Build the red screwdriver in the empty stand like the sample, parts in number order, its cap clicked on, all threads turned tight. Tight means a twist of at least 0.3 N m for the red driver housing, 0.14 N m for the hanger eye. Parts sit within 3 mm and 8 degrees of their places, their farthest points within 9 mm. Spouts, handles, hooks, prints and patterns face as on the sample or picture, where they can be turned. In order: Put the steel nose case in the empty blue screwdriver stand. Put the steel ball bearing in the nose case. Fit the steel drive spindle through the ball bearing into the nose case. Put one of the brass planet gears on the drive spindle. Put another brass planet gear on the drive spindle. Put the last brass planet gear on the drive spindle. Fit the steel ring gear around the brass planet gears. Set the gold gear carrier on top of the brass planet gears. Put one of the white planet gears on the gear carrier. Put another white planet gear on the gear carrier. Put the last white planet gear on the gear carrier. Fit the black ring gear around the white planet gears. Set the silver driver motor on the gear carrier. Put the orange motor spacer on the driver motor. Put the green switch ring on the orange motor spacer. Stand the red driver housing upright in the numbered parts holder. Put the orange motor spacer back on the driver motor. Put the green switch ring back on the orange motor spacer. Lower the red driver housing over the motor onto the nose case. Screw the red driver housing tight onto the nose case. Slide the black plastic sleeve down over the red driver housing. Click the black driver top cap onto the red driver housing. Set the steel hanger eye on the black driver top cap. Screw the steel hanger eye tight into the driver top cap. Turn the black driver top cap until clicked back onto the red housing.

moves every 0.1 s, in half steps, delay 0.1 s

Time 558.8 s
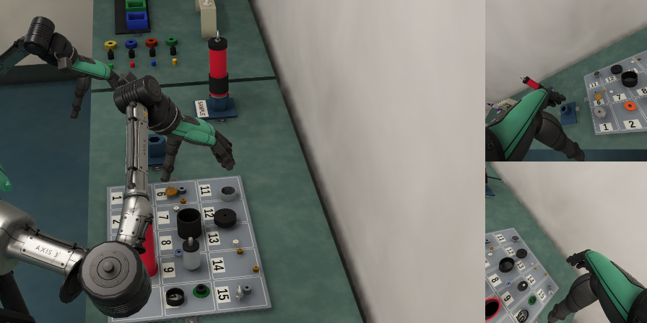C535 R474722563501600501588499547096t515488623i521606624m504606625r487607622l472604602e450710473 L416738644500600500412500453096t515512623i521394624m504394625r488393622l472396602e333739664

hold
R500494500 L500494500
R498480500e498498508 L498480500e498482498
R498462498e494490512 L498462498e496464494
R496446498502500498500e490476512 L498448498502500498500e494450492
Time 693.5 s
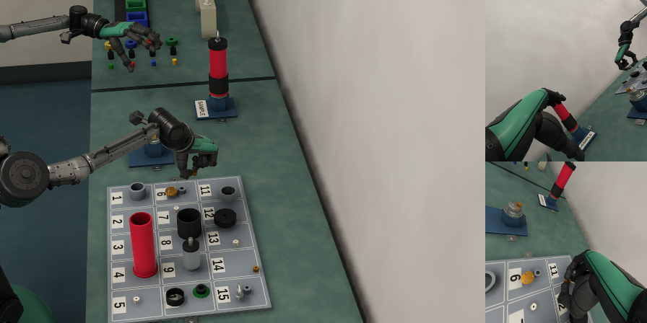C535 R468776635500600500554500584001t518534607i519556609m507544569r490541561l478540555e392726558 L428759745564571469436571530096t515512623i521394624m504394625r488393622l472396602e319728720

R449484584500460500500
R449486586500460500500
R449484584502460500500
R451484584502460502500
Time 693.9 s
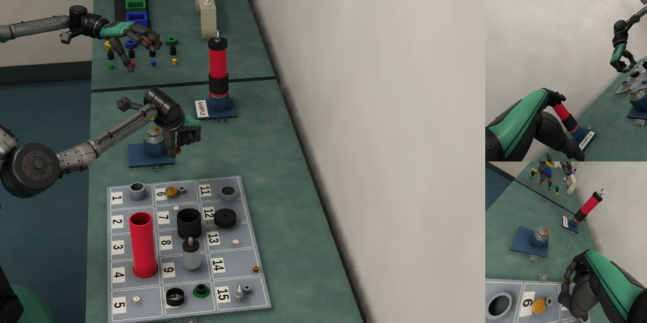C535 R458773652500600500528500596001t518534607i519556609m507544569r490541561l478540555e395726566 L428759745564571469436571530096t515512623i521394624m504394625r488393622l472396602e319728720

R449486584500460502500
R451486584500460500500
R451492582500462500500
R453502582502462500500
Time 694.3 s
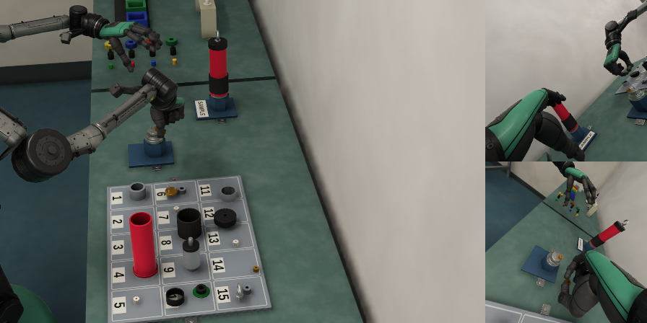C535 R448770669500600500499500600001t518534607i519556609m507544569r490541561l478540555e399726578 L428759745564571469436571530096t515512623i521394624m504394625r488393622l472396602e319728720

R455514576502466500500
R468528551500476500500
R483534527500488500500
R494524508
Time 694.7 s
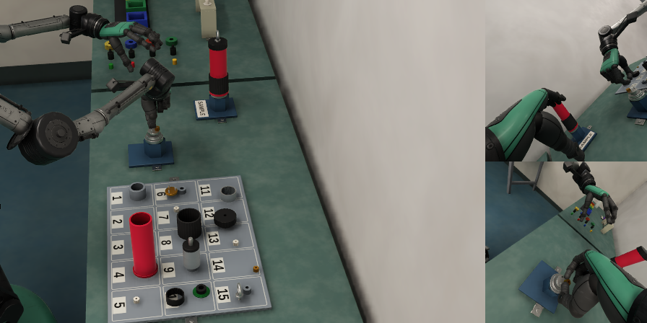C535 R440774683500600500478500598001t518534607i519556609m507544569r490541561l478540555e399725591 L428759745564571469436571530096t515512623i521394624m504394625r488393622l472396602e319728720

hold
R500500498500500500500
hold
hold
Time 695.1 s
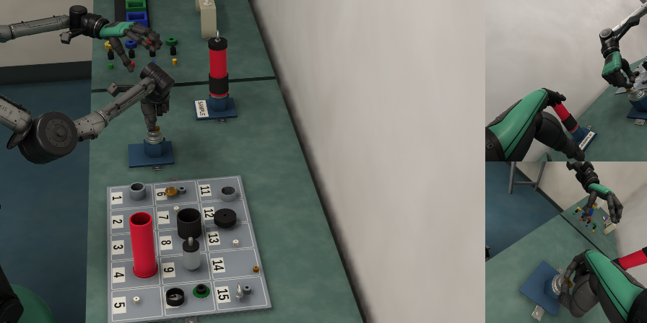C535 R439776683500600500478500597001t518534607i519556609m507544569r490541561l478540555e399725593 L428759745564571469436571530096t515512623i521394624m504394625r488393622l472396602e319728720

hold
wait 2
R500500500500506500500
R500500500500516500500
R500500500500524500500
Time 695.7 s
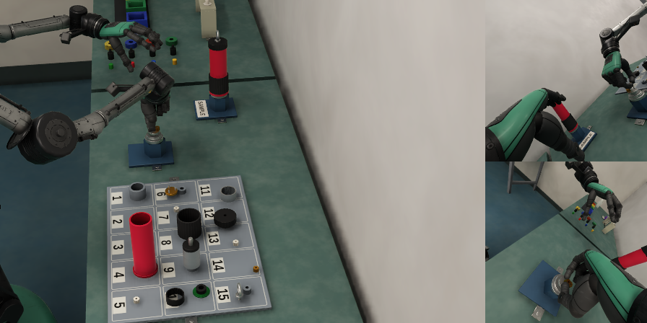C535 R440776683500600500480500598001t518534607i519556609m507544569r490541561l478540555e399725592 L428759745564570469436571530096t515512623i521394624m504394625r488393622l472396602e319728720

R500500500500528500500
R500500498500530500500
R500500498500532500500
R500500498500532500500
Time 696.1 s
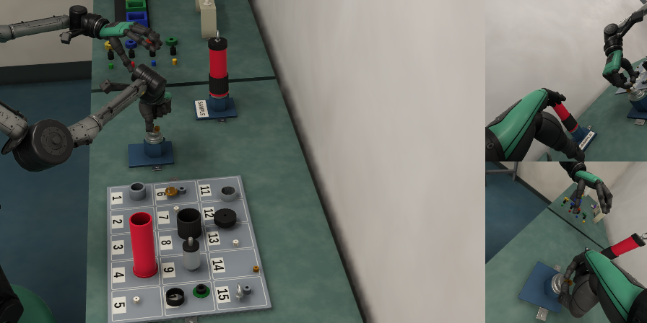C535 R440776683500600500500500600001t518534607i519556609m507544569r490541561l478540555e397728589 L428759745564570469436571530096t515512623i521394624m504394625r488393622l472396602e319728720

R500500500500530500500
R500500500500526498500
R500500502500518498500i500498500m500500499
R500500500500510500500t500501501i500499501m499500505r500499505l501499504
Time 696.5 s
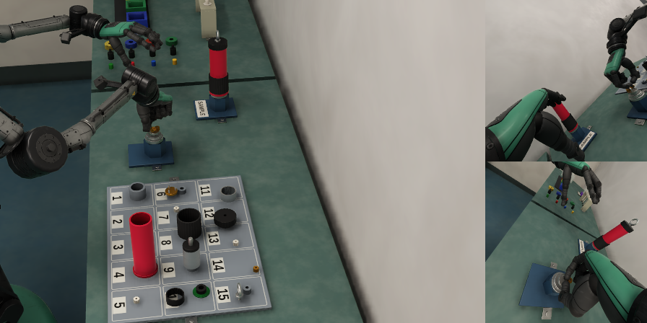C535 R440776683500600500520500598000t518536605i519553607m507544569r490541561l478540555e394730587 L428759745564570469436571530096t515512623i521394624m504394625r488393622l472396602e319728720

Rt500504501i500498500
Ri500499500
Rt500504500
Rt500500499
